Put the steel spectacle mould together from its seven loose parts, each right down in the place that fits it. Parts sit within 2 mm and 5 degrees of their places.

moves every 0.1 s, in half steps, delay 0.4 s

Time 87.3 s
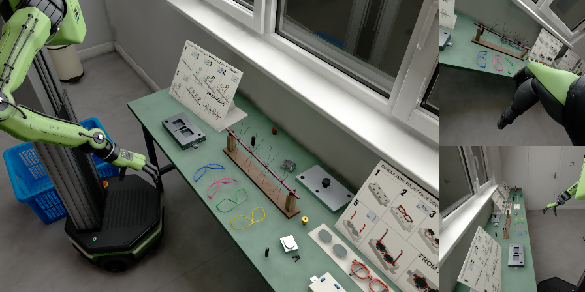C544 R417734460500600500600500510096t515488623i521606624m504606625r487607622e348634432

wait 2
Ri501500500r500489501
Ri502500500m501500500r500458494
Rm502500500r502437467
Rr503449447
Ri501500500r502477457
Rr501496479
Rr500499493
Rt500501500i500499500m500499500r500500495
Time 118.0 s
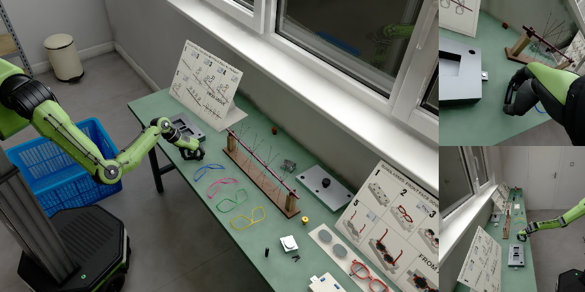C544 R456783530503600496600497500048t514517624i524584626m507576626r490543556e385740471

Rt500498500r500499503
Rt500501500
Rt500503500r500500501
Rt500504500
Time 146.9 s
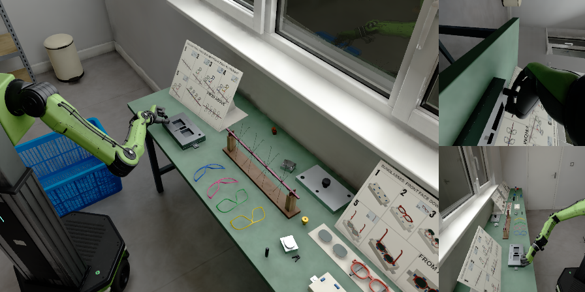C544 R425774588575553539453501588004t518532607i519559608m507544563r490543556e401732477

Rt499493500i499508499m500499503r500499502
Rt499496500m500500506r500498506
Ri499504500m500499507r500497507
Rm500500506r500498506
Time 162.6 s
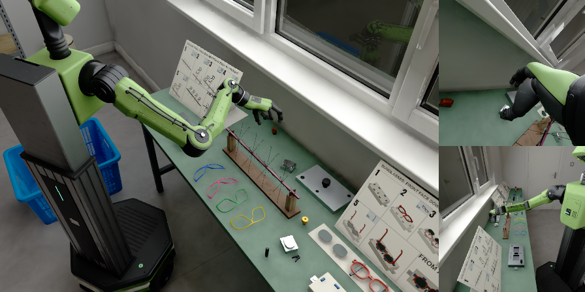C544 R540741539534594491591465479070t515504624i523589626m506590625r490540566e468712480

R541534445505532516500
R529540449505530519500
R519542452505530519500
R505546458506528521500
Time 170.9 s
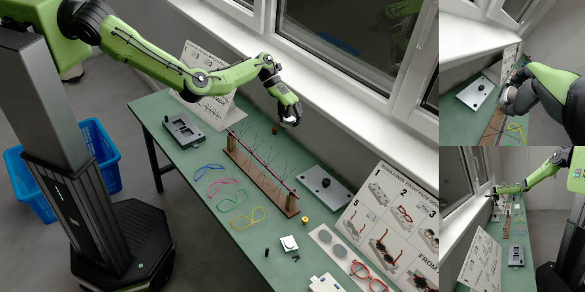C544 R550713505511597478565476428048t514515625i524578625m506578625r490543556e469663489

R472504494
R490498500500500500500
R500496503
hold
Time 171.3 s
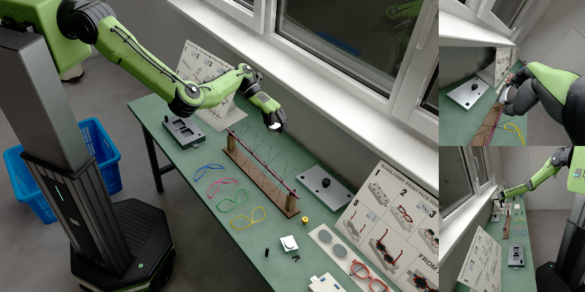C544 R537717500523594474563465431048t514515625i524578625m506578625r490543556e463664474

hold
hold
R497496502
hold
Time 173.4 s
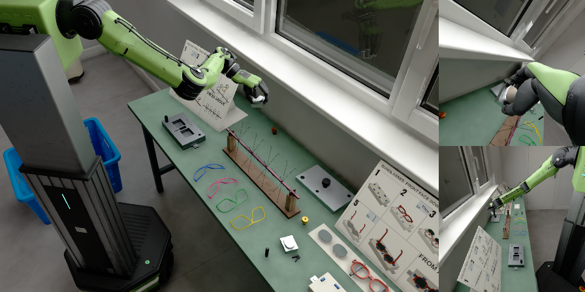C544 R525717548531593482581464453048t516515625i524578625m506578625r490543556e465664497

hold
R500498497
hold
hold
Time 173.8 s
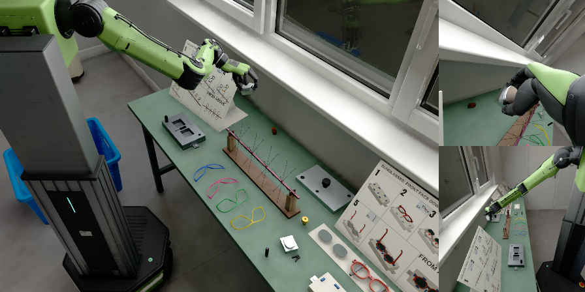C544 R516717568533593487587464465048t516515625i524578625m506578625r490543556e464664511

hold
hold
R476520496504506505500t500527494
R454546490507514509500
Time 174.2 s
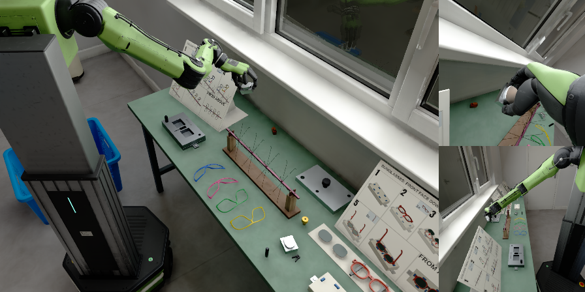C544 R516718568533593487587464465048t516515625i524578625m506578625r490543556e464664512

R435566488508520514500
R424570491509522515500
R414572491508522517500
R411570493508522517500
R408566496505522516500
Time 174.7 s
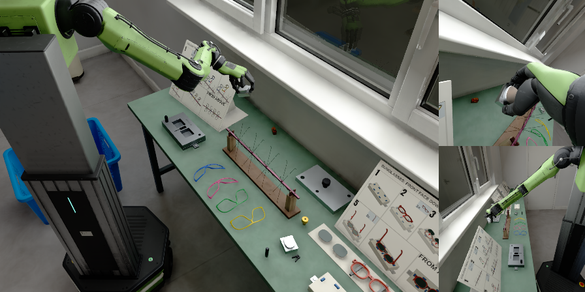C544 R512722567530595487586468460048t515515625i524578625m506578625r490543556e461667512

R406562497505522516500
R402558498505520516500
R399552500504520515500
R397548502502520516500
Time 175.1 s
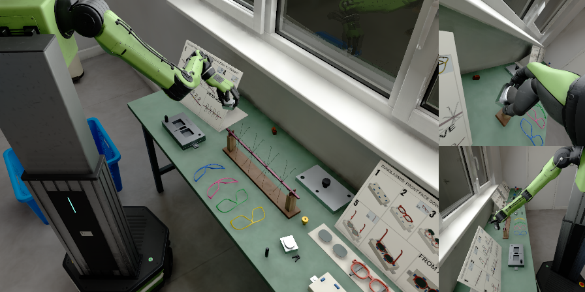C544 R495738565517598490582480446048t514515625i524578625m506578625r490543556e452677513

R397546504502520516500
R394544504501520514500
R400542505500520513500
R425546505500520510500
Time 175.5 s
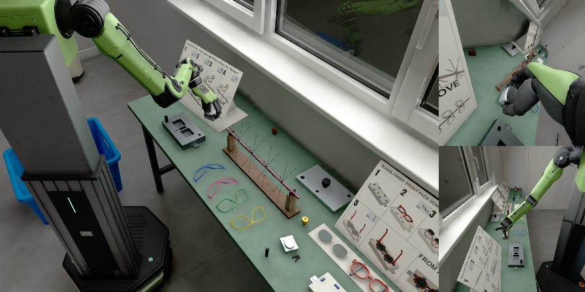C544 R475750564505600491574491433048t514515625i524578625m506578625r490543556e441686515

R452552504499520506500
R478544504498516501500
R491532502500510500500
R497514500500504500500
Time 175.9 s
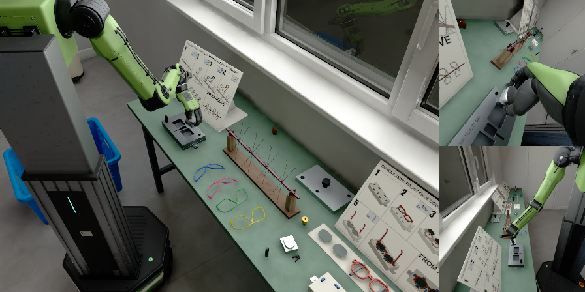C544 R454760565493599492564498423048t514515625i524578625m506578625r490543556e428692518

R497502500500502500500
R498496501
hold
hold
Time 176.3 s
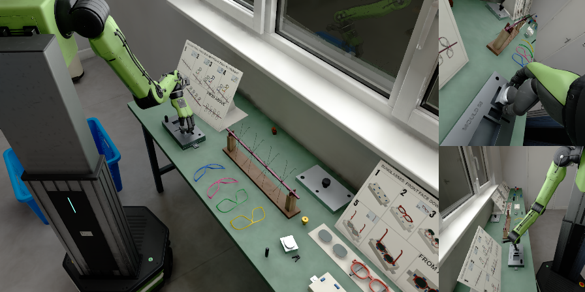C544 R448769566490599493555499417048t514515625i524578625m506578625r490543556e423694524

hold
hold
R500498500t503527494m500487496
hold
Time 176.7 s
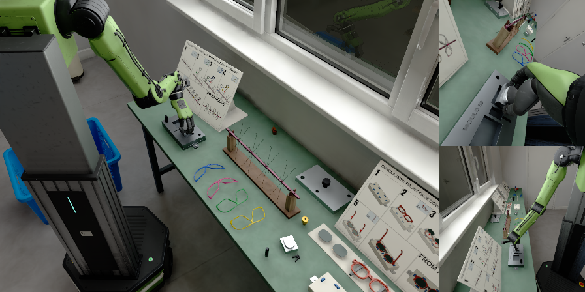C544 R447770565490599493554499416048t514515625i524578625m506578625r490543556e423694524

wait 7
R502500503503498500500
R505504504503496500500
hold
R500500500
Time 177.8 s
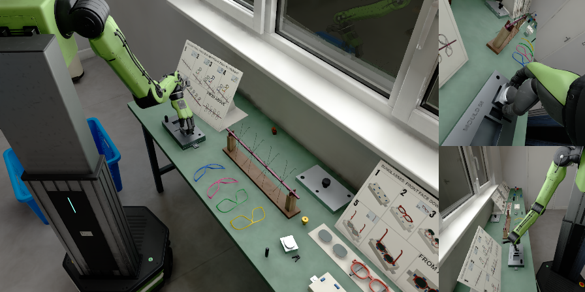C544 R447770565490599493554499416048t515515625i524578625m507578625r490543556e423694524

R498504501
R497510500500502500500
R498512501
R500512500501500502500
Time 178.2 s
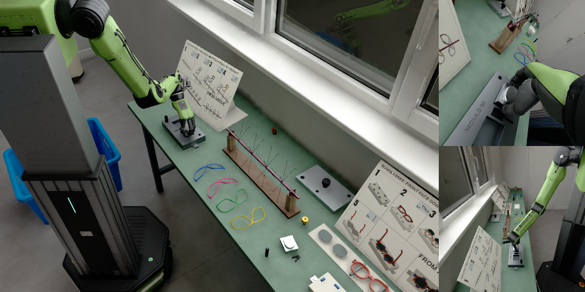C544 R448771566490599494556500417048t516515625i524578625m507578625r490543556e423694524

hold
hold
hold
R498502501t501521496i499490498m499490497
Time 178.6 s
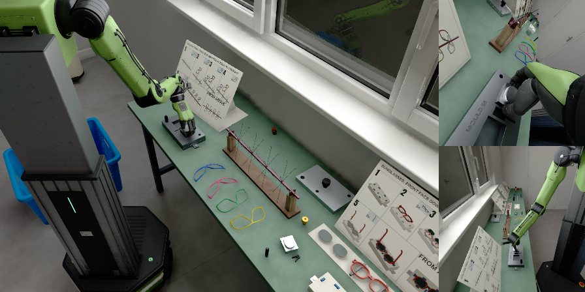C544 R448774566489599494555501417048t515515625i524578625m507578625r490543556e423694526

Rt500507499i500497499m500497499
Rt500499500i500501500m500501500
Rt500498500i500502500m500502500
R498500501t500497500i500504500m500503500
Rt500495500i500505500m500505500
Rt500493500i500509500m500506500r500498504
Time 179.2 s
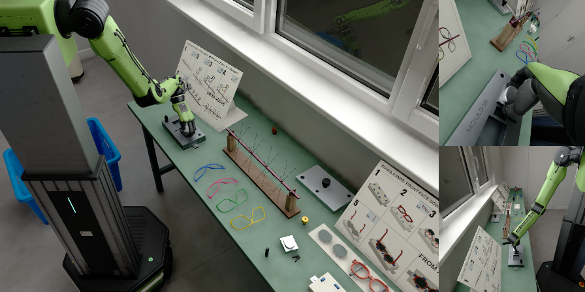C544 R448774566489599494555501417050t515514624i524579625m507579625r490543556e422694526

Ri500505500m500505500r500499505
Rt500497500i500504500r500499505
Ri500500501r500499505
Rr500499505
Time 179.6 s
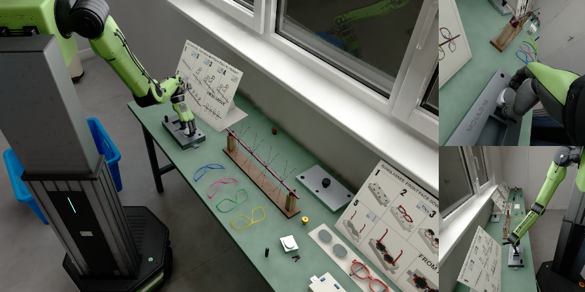C544 R448774566489599494556501417058t515510625i523583625m507583625r490543556e422694526

Rr500499504
Rt500501500
Ri500500499
hold
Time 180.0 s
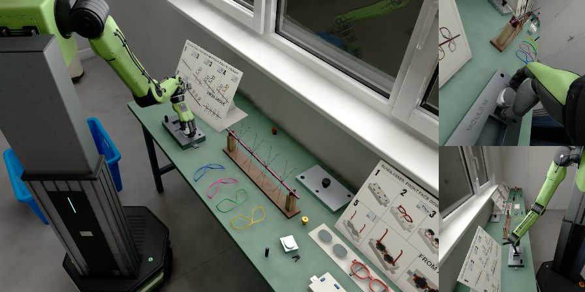C544 R448774566489599494556501417066t515506625i523587626m507587625r490541563e422694526

hold
hold
Ri501500500
R498502501
hold
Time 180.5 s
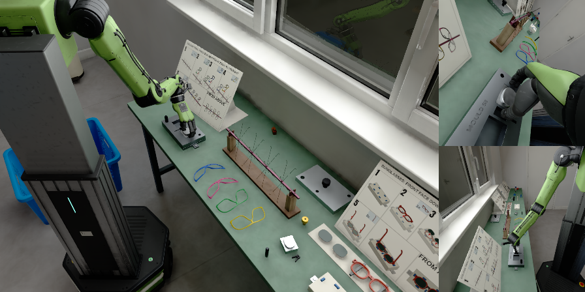C544 R448774566489599494556501417065t515507624i523587625m507587625r490541566e422694526

hold
R500480500500496500500t500502500i500497500m500499500
R504460495499492498500t501507500i499495501m499497500r500500499
R517454469496490495500t501512500i499493501m499494500r500500497
R530462441495492491500t500499500i500501500m500499500r500500501
R542476417492494486500r500500501
R547488407491498485500
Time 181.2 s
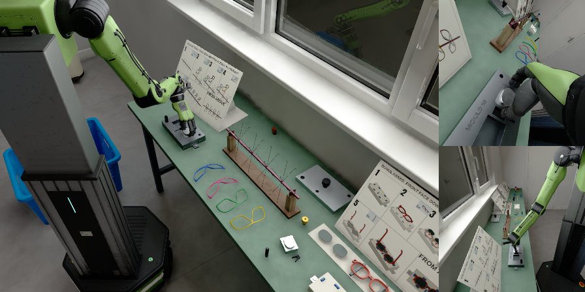C544 R448772566489599494557501418063t515508625i524586625m507586625r490541566e423694525

R547492405491498485500i500501500m500502500
R546488406491498485500
R546480406491496485500
R546476406491494485500
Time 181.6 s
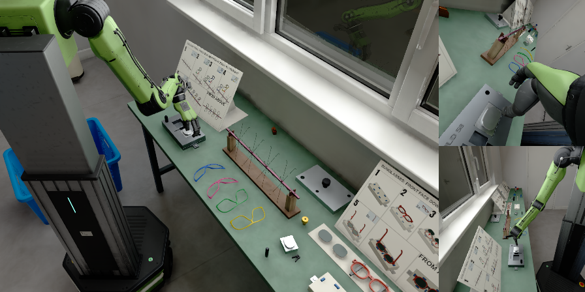C544 R455765553497599489561493421060t515510625i524585625m506584625r490541566e428693513

R545472404489494486500
R543468408489494486500
R539464416489492486500
R533464426490492487500
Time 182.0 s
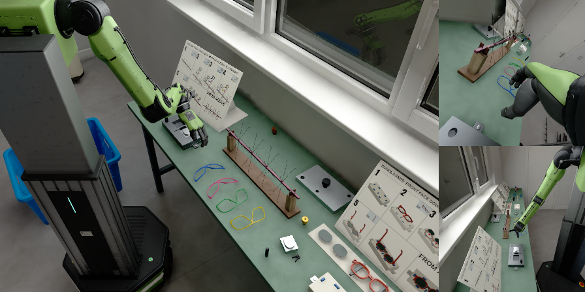C544 R465762533509598483561481423062t515508625i524585625m506586625r490541566e434688498

R524470440493492491500
R517476456495494494500
R510486474496496495500
hold
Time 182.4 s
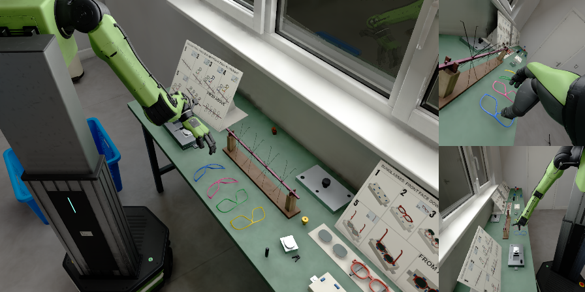C544 R474755515520595476563469429062t515508625i524585625m506586625r490541566e441679484

hold
hold
B500500504
B500500516
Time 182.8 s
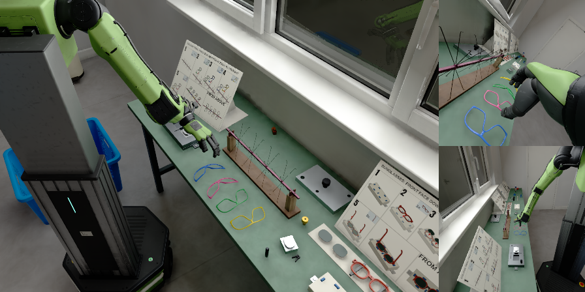C544 R477751507525594475564465432062t515508625i524585625m506586625r490541566e445673477

B500500533
R498498504 B500500549
B500500561
B500500569
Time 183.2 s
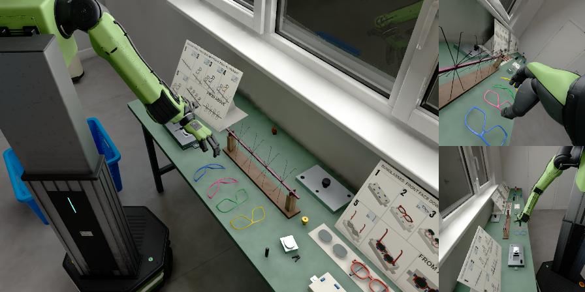C544 R477751507525593474564464432062t515508625i524585625m506586625r490541566e445673477

B500500572
R500500500 B500500570
B500500563
B500500551
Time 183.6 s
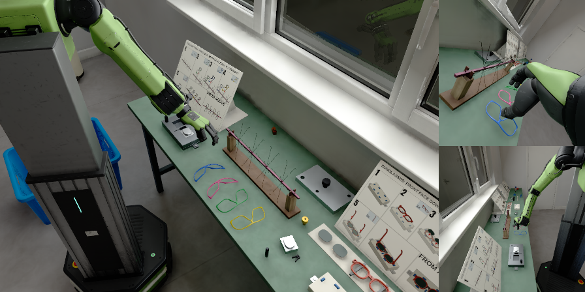C544 R474751526528593478574464442062t515508625i524585625m506586625r490541566e447673489

B500500535
R500500497500500500500 B500500518
B498500505
B493500500
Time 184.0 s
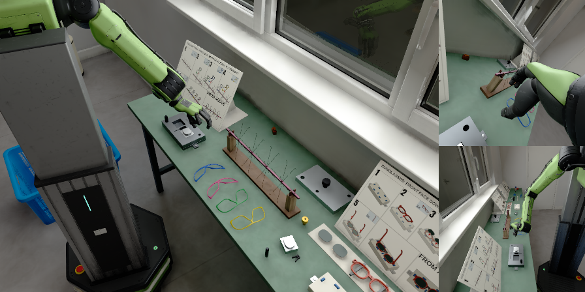C544 R466751549532593484583464458062t515508625i524585625m506586625r490541566e446673508

B487500501
B480500503
B473500505
R500500497 B467500507
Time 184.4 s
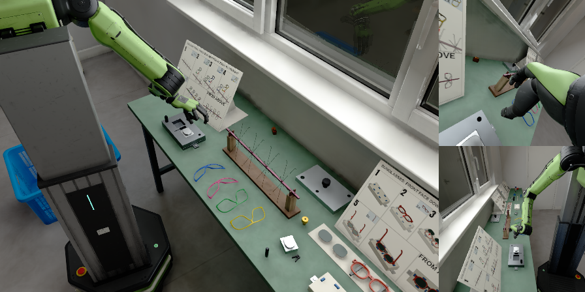C544 R464751554533593485585464462062t515508625i524585625m506586625r490541566e445673514

B462500509
B456500509
B450499510
B445499511
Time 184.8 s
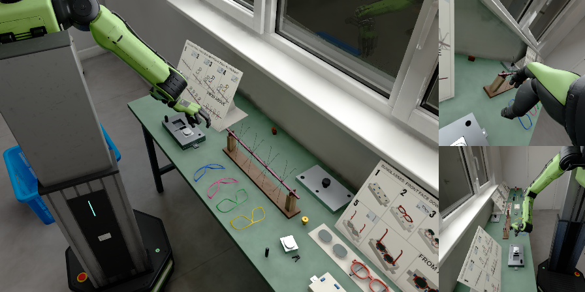C544 R467751546533593486585464462062t515508625i524585625m506586625r490541566e448673508

B441499511
B437499510
B434499512
B430499513
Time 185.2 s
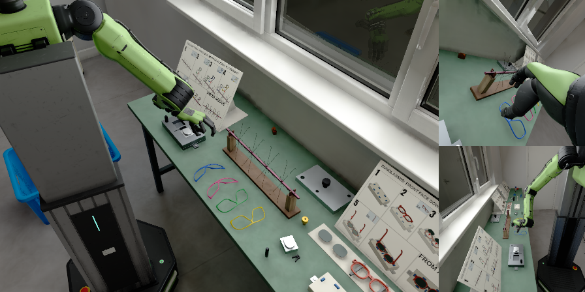C544 R472751532533593487587464465062t515508625i524585625m506586625r490541566e454673494

B428499513
B426499513
B424499514
B423499514
